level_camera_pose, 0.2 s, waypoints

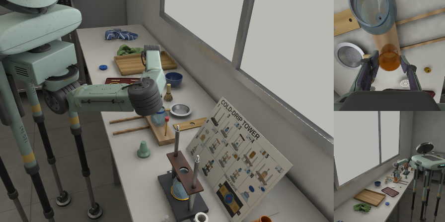R -47 686 1065, 0 100 0, -99 0 -10, 53. Base. Camera 785, 2 57 82, 100 -4 0
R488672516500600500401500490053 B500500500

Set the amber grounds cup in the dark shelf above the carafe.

R488669516500600500401500490047
